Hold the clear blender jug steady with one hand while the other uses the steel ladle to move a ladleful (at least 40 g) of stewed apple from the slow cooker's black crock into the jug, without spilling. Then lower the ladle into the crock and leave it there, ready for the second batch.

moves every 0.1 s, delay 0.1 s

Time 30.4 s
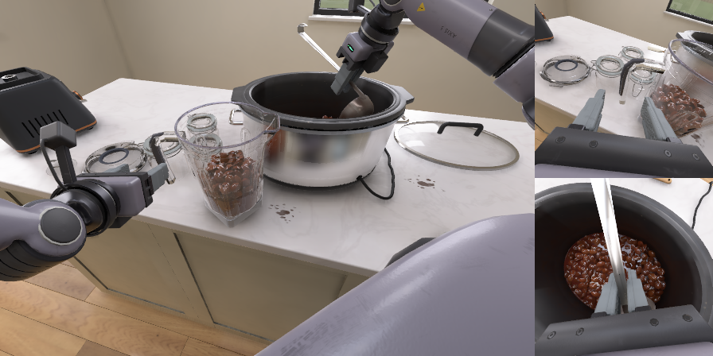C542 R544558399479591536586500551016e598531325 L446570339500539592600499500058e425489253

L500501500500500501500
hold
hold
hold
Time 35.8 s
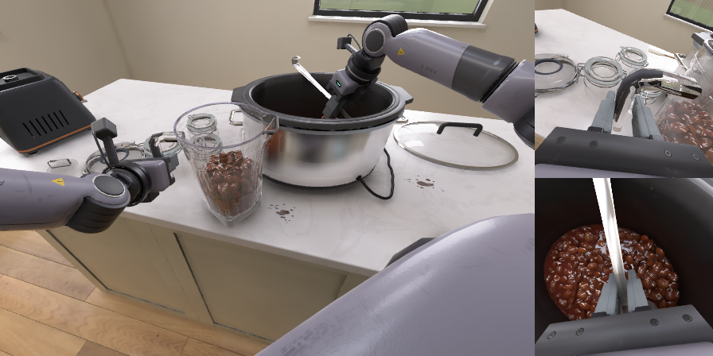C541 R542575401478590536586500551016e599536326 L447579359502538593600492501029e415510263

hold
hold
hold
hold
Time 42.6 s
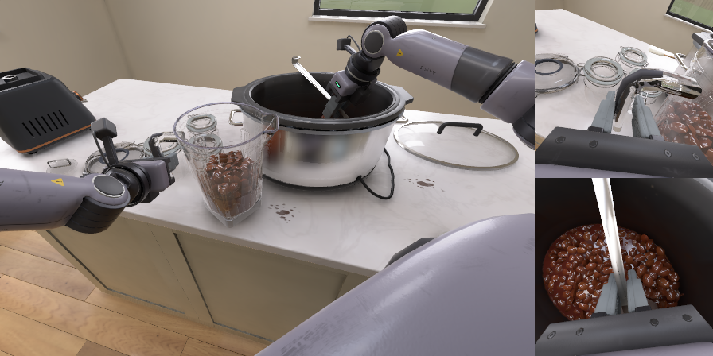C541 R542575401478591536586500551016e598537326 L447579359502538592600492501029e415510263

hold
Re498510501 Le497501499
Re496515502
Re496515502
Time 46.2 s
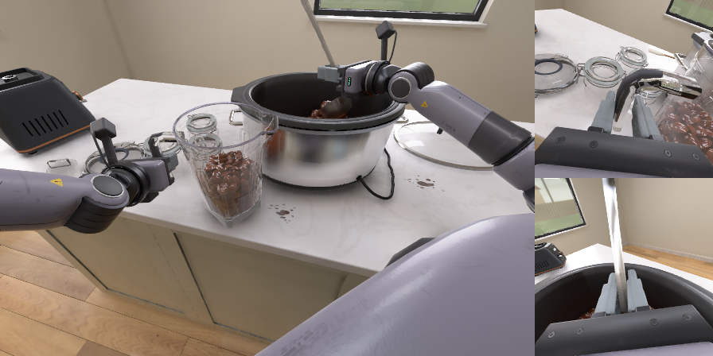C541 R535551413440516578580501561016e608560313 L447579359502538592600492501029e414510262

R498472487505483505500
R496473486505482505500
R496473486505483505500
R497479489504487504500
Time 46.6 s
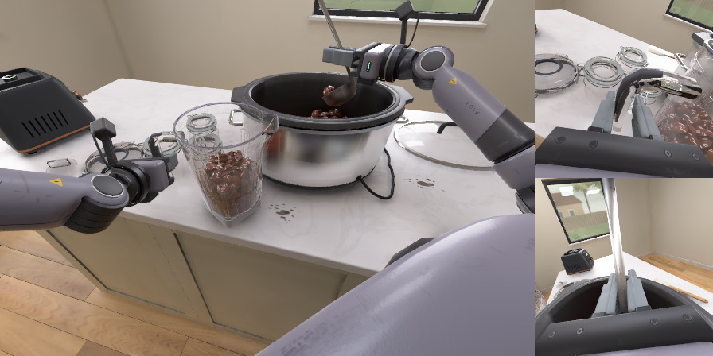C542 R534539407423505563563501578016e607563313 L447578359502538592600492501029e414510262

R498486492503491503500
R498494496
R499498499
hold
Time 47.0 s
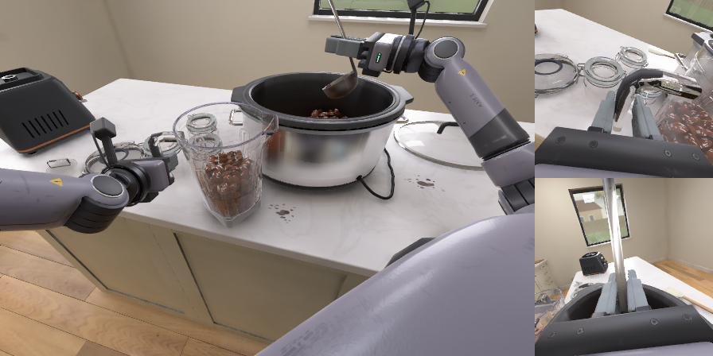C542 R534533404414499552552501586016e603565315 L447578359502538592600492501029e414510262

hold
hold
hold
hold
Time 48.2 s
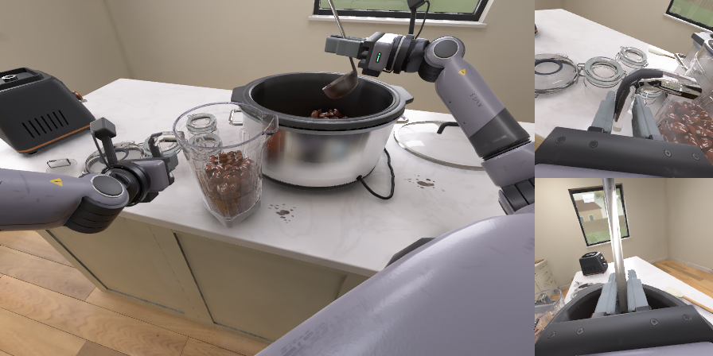C542 R534533404415499552552501585016e603565315 L447578359502538592600492501029e414510262

hold
hold
hold
hold
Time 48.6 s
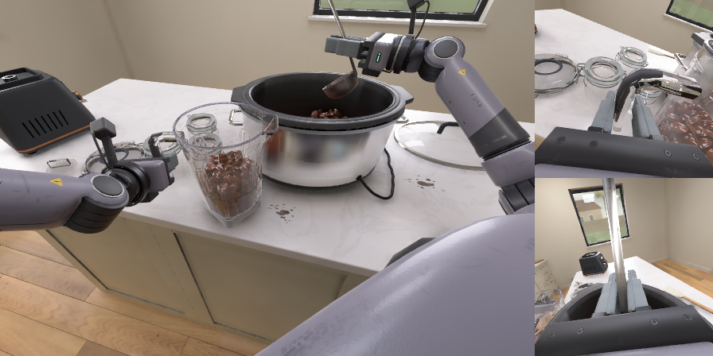C542 R534533404415499552552501585016e603565315 L447578359502538592600492501029e414510262

hold
hold
hold
hold
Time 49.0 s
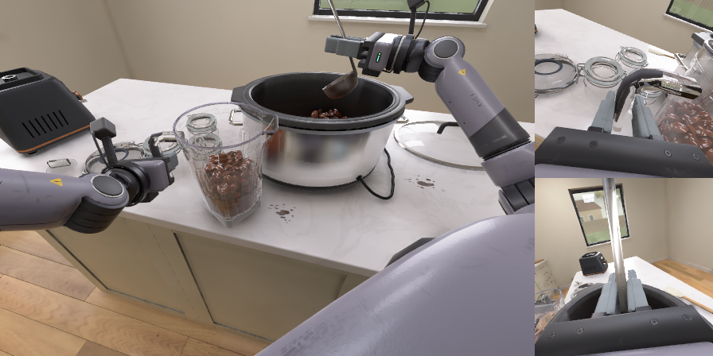C542 R534533404415499552552501585016e603565315 L447578359502538592600492501029e414510262

hold
hold
hold
hold
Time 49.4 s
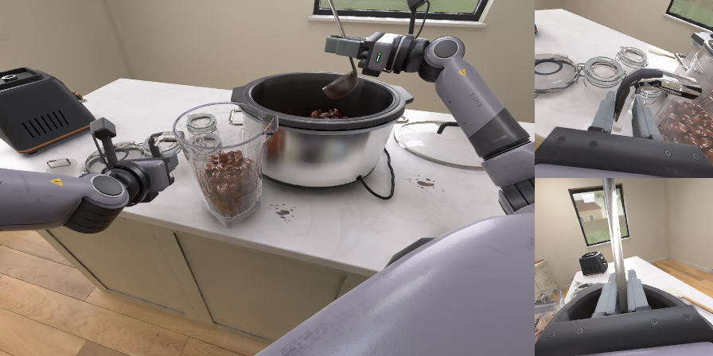C542 R534533404415499552552501585016e603565315 L447578359502538592600492501029e414510262

hold
hold
hold
hold
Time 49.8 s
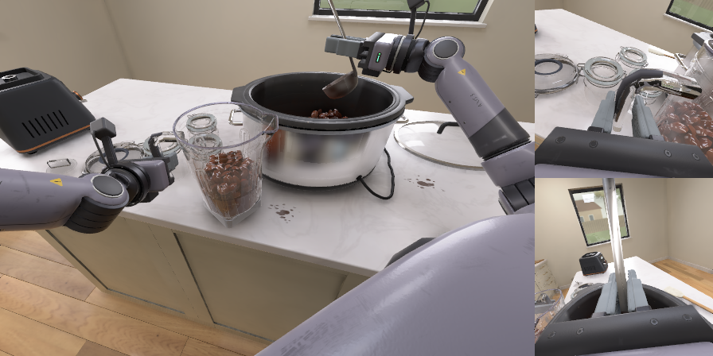C542 R534533404415499552552501585016e603565315 L447578359502538592600492501029e414510262

hold
hold
hold
hold
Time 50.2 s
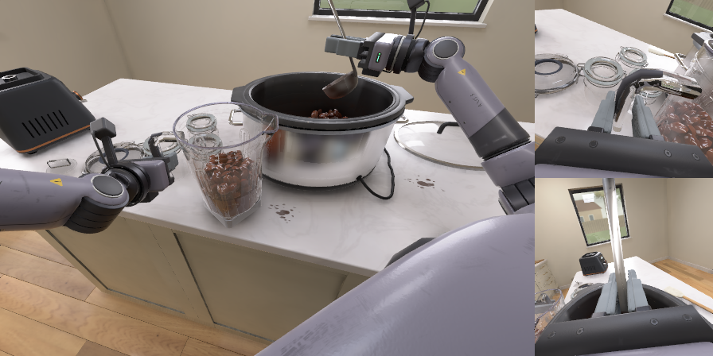C542 R534533404415499552552501585016e603565315 L447578359502538592600492501029e414510262

hold
hold
hold
hold
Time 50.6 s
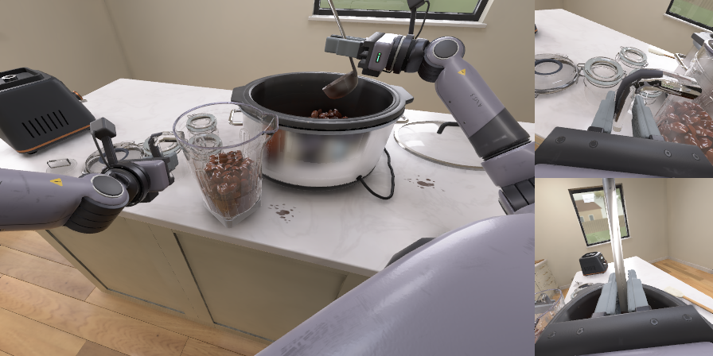C542 R534533404415499552552501585016e603565315 L447578359502538592600492501029e414510262

hold
hold
hold
hold
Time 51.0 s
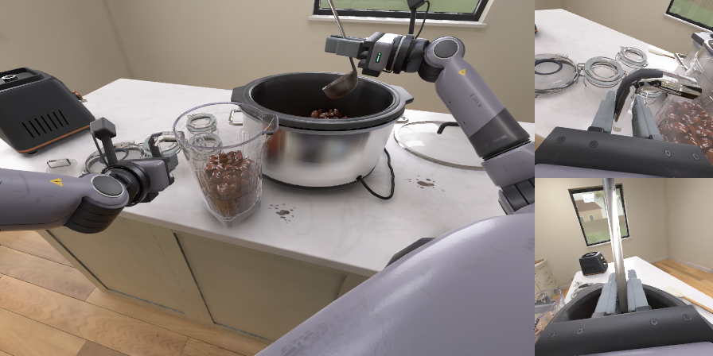C542 R534533404415499552552501585016e603565315 L447578359502538592600492501029e414510262

hold
hold
R500502501499501499500
R500506503497504497500
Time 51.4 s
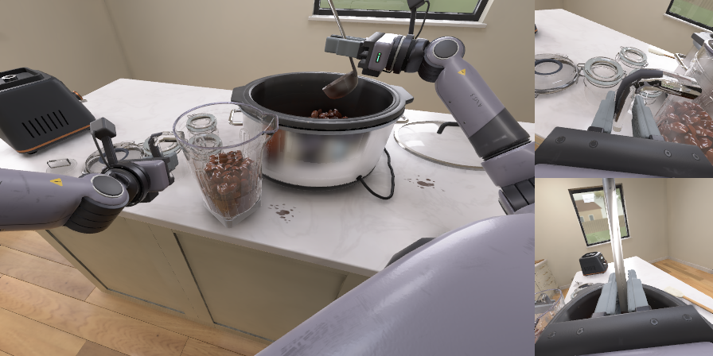C542 R534533404415499552552501585016e603565315 L447578359502538592600492501029e414510262

R501512505494508495500
R503515506492512493500
R504518507491514492500
R504519507490514492500
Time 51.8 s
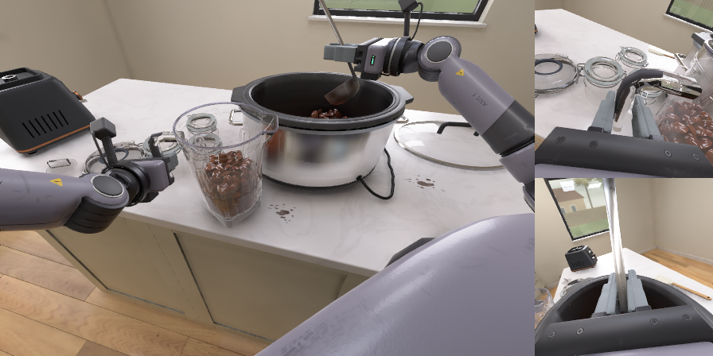C541 R535538406423511562563504578016e608560313 L447578359502538592600492501029e414510262

R504520507490514492500
R505520506490514492500
R505520506490515492500
R506519507489515492500
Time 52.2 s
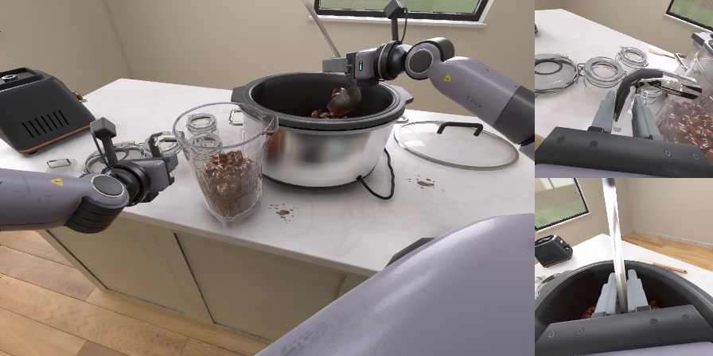C541 R537547409439529574578505562016e612550312 L447578359502538593600492501029e414510262

R506519507489515492500
R506520506490515492500
R505521504491513492500
R504522503491510493500
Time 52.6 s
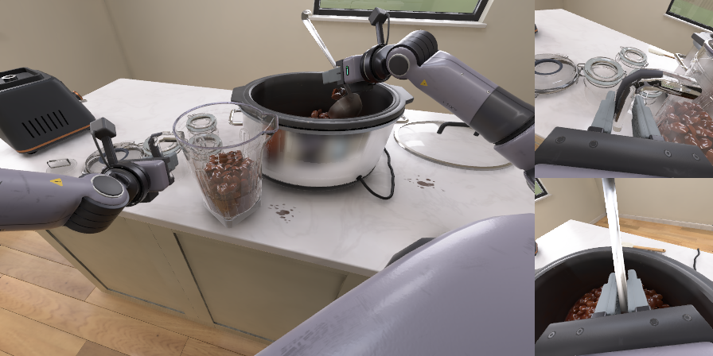C542 R539555412460547579590503544016e607553316 L447578359502538593600492501029e414510262

R503526501490507494500
R502529499490503495500
R501528498491501496500
R501526498492500497500
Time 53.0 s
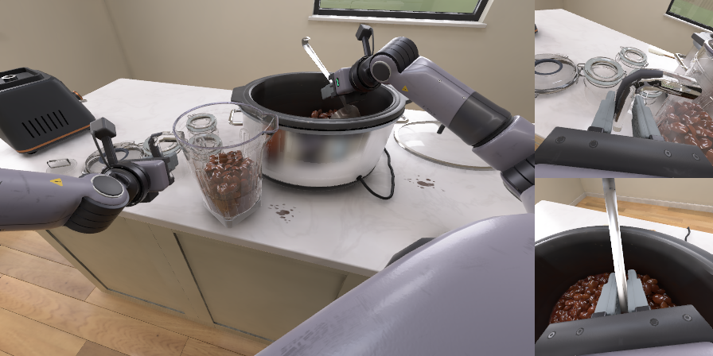C542 R541566412471560575593500536016e602556320 L447578359502538593600492501029e414510262

R500521497494500498500
R500514498496500498514
R501509499
R500504500
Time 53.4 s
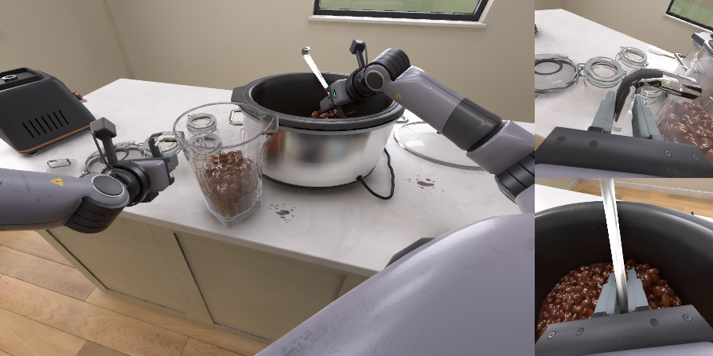C541 R541574411473566570593500536016e601558320 L447578359502538593600492501029e414510262

hold
hold
hold
R500499500499500500500
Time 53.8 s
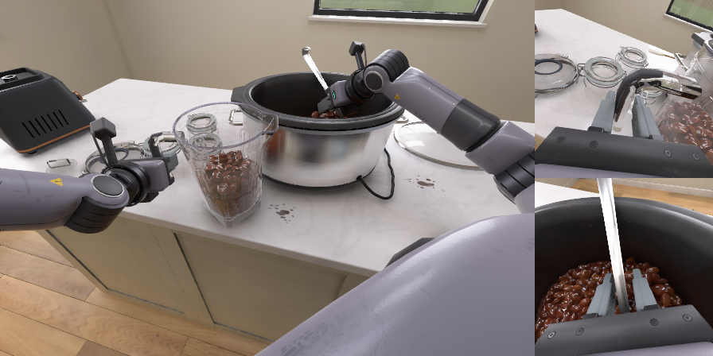C541 R541575411473567570593500536030e601558320 L447578359502538593600492501029e414510262

R501500499496500499500
R501502497493500497500
R501503494489500496500
R502504492485500494500
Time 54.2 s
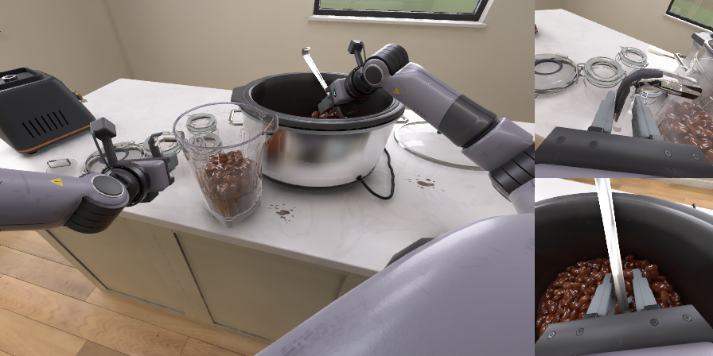C541 R541575410475572565593500536030e600557321 L447578359502538593600492501029e414510262

R503504491483500494500
R503504491482500493500
R504503491483500493500
R503502491483500494500
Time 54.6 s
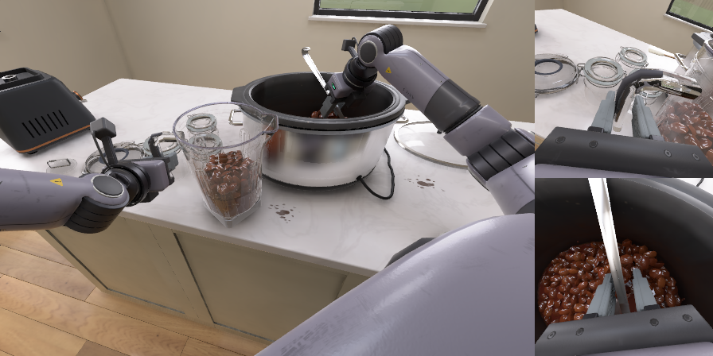C541 R543576406483588545593500536030e593556326 L447578359502538593600492501029e414510262

R503502491483500494500
R503502491483500493500
R503502491483500493500
R503501492483500493500
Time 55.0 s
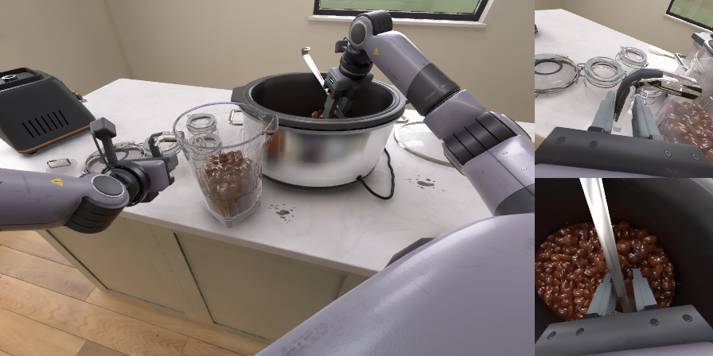C541 R545577403491597522593500536030e584552332 L447578359502538593600492501029e414510262

R502500494487500495500
R501500495491500496500
R501500497495500498500
hold
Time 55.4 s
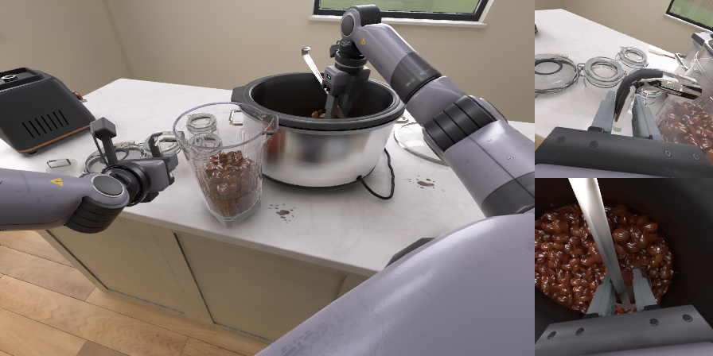C541 R546577400498600505593500536030e575547335 L447578359502538593600492501029e414510262

hold
hold
hold
hold
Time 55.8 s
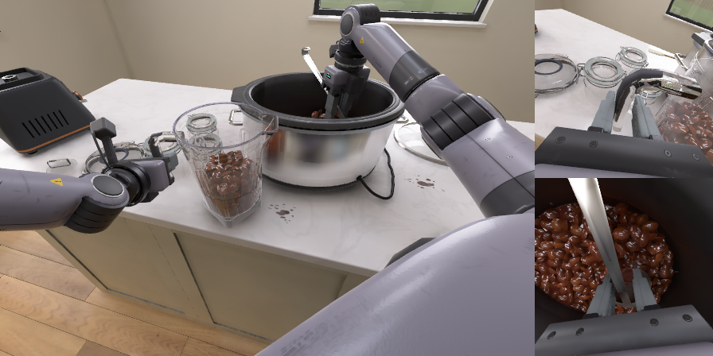C541 R546577400498600504593500536030e574547336 L447578359502538593600492501029e414510262

hold
R499501500500500500494
hold
R499501500
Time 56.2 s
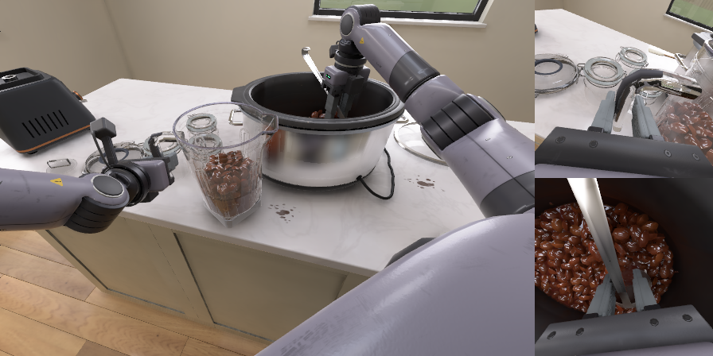C541 R546577400498600504594500535030e574547336 L447578359502538593600492501029e414510262

R500501500500500500474
hold
hold
hold
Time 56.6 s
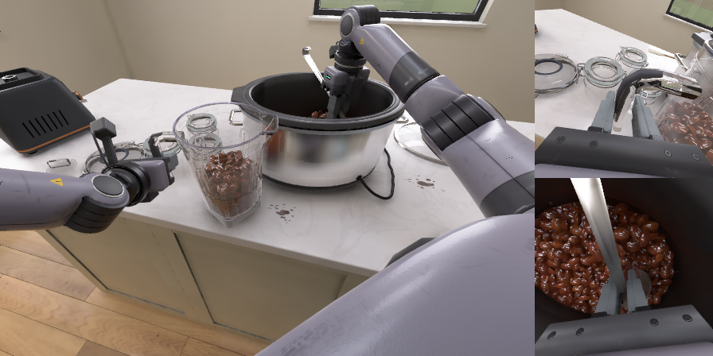C541 R546577400498600504593500536015e574547336 L447578359502538593600492501029e414510262

hold
hold
R498502503501500500500
R497503507502500500500
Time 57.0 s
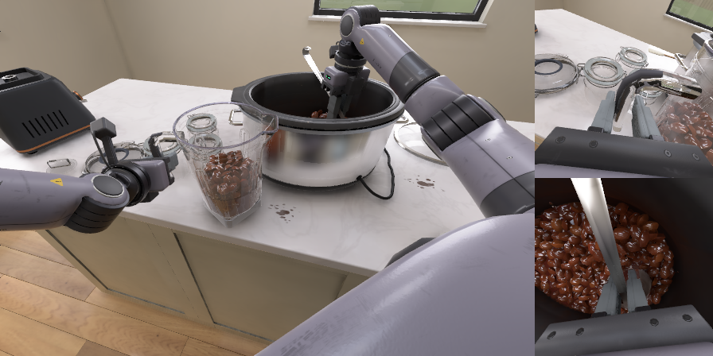C541 R546577400498600504593500536015e575547336 L447578359502538593600492501029e414510262

R495503512503500501500
R493502516503500502500
R493502519504501502500
R492503519505501502500
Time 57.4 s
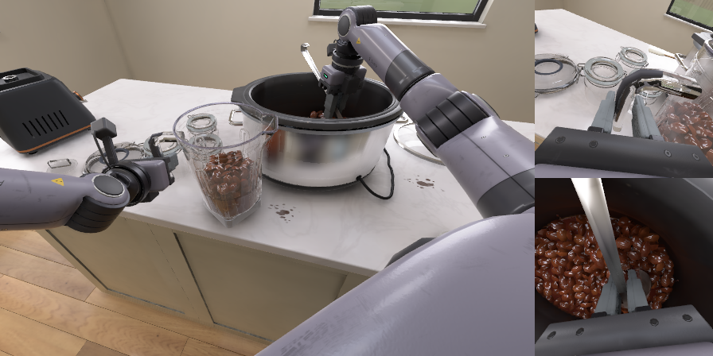C541 R544577405496600509593500536015e572546337 L447579359502538593600492501029e415510263

R493503520506501502500
R492503521506501502500
R492504521507501503500
R493504521508500503500
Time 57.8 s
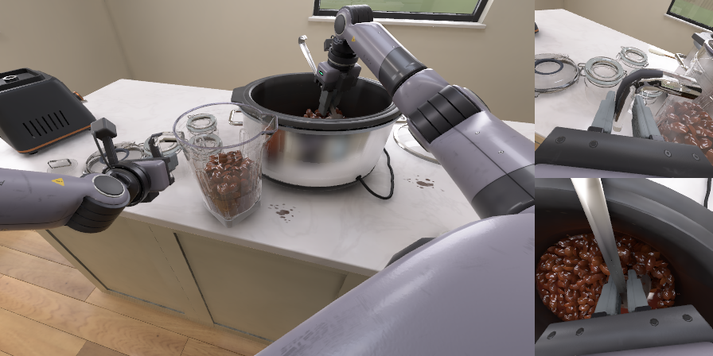C541 R541577411494598517593500536016e568544338 L447579359502538592600492501029e415510263

R494505521508500503500
R494506520507501503500
R495506519507501503500
R496506518507501503500
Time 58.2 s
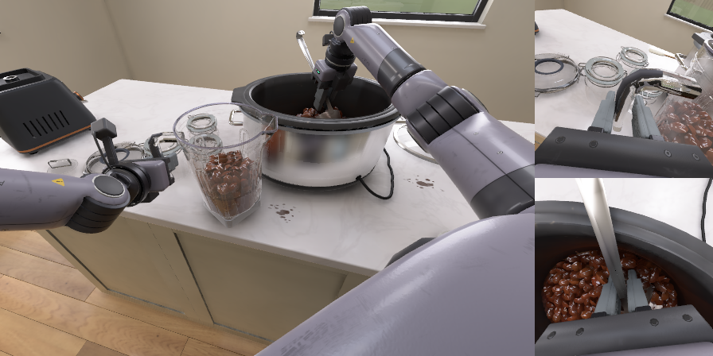C541 R538576418489595528593500536016e568545338 L447579359502538593600492501029e415510263

R497506517507501503500
R497506516507501503500
R497506514506500503500
R497506512505500502500
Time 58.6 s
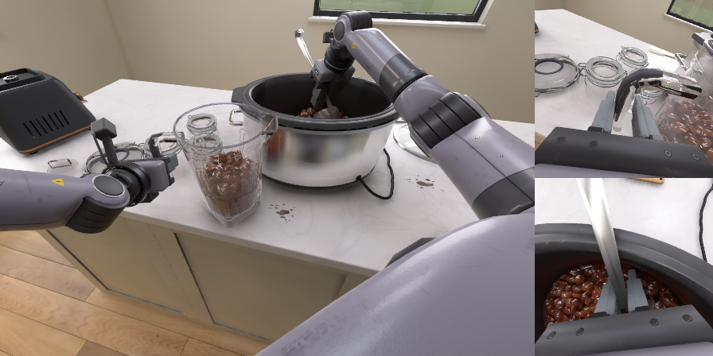C541 R537575422485591539593500536016e570547338 L447579359502538593600492501029e415510263

hold
hold
hold
hold
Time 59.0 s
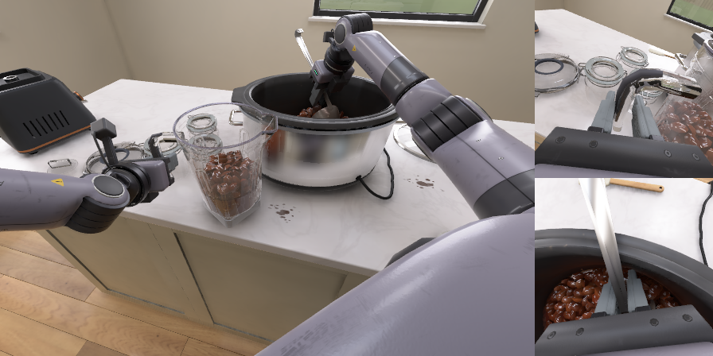C541 R536575423484589542593500536016e571548337 L447579359502538593600492501029e415510263

hold
R501506503503500502500
R503505500508500503500
R506504495513501505500
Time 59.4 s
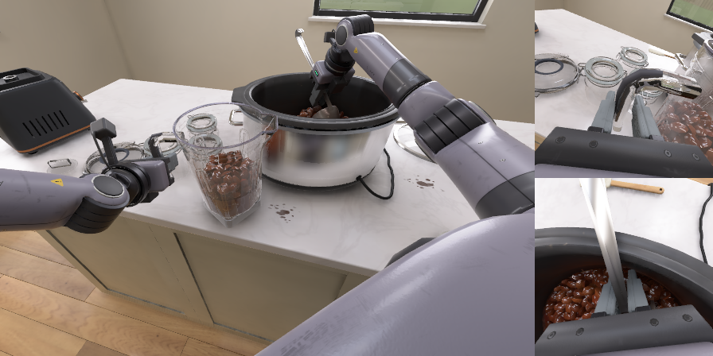C541 R536575423483589543593500536016e573549337 L447579359502538593600492501029e415510263

R506502490516501506500e541523480
R505499488517500507500
R504500489517499507500
R503500491516499506500
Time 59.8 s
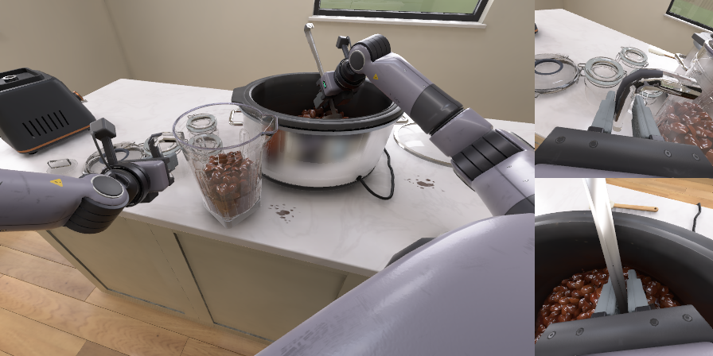C541 R539575419476573564594500535016e588557329 L447579359502538592600492501029e414510263

R502498493515500505500
R501491495513500505500
R501484496510499504500
R501477497509500504500
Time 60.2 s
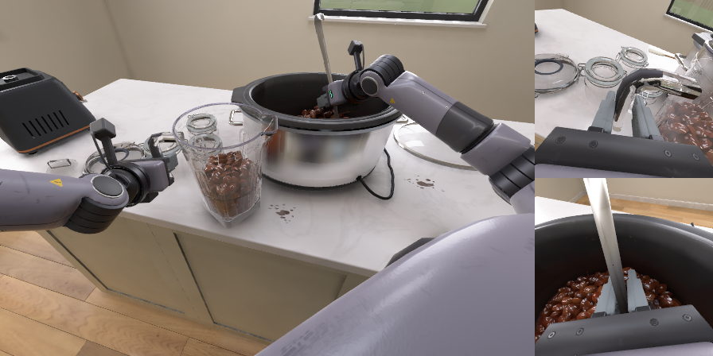C541 R540572416471558576594500535016e600558321 L447579359502538592600492501029e414510262

R501472497509500503500
R501471496508500503500
R502469495508500503500
R502465493508500503500
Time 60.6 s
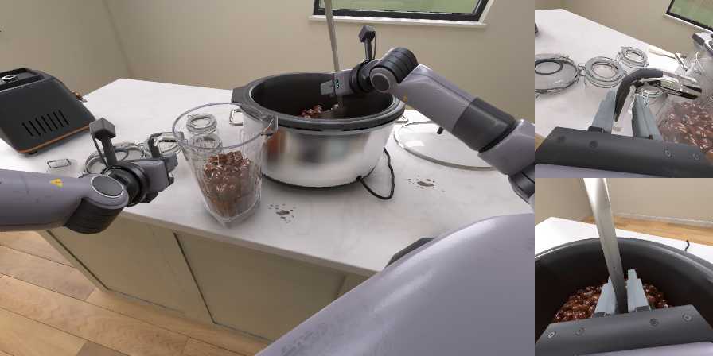C541 R540561414468547583593501536016e604556318 L447579359502538592600492501029e414510262

R503462491508500503500
R503460490508500503500
R503462491507500502500
R503468493506500502500
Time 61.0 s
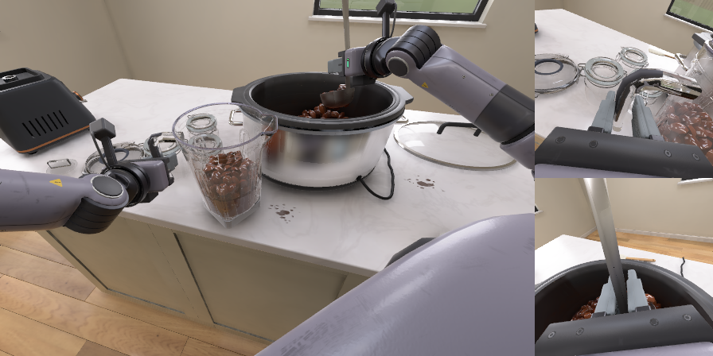C541 R541546410467536587593501536016e608552316 L447579359502538593600492501029e414510262

R502475494505500502500
R501487497
hold
hold
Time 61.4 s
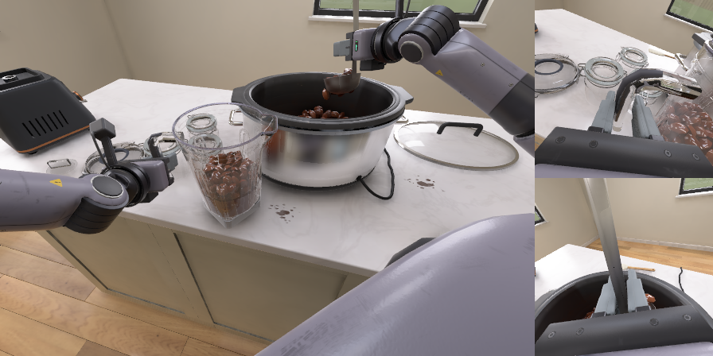C541 R542537408466530589594500535016e610549315 L447579359502538593600492501029e414510262

hold
hold
hold
R499504500498498499500
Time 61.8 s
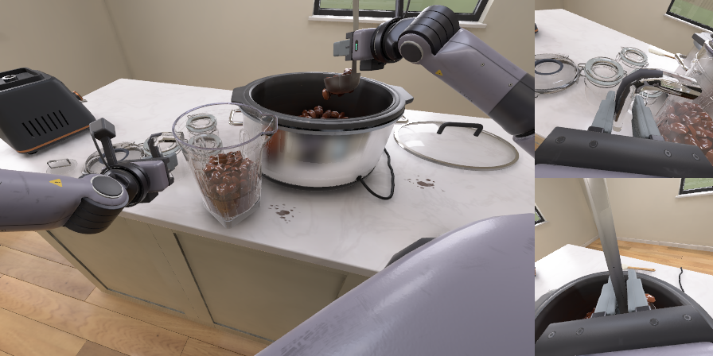C542 R542537408466530589594500535016e610549315 L447579359502538593600492501029e414510262

R498510500495497497500
R497518500491495495500
R496525499487493493500
R495528499485492492500
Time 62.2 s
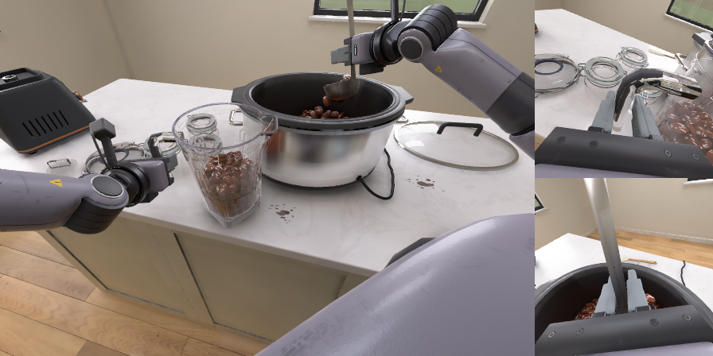C541 R541543408463540584591499541016e609549315 L447579359502538593600492501029e414510262

R495529498485491492500
R495531498485491492500
R496530498485492492500
R495530498484493492500
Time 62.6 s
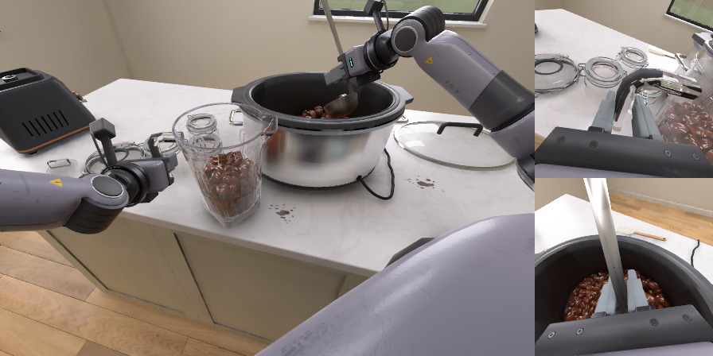C542 R540555408459562567585499552016e604551319 L447579359502538593600492501029e414510262

R496531498484494491500
R496531499485495489500
R497530500485497489500
R498529500486497489500
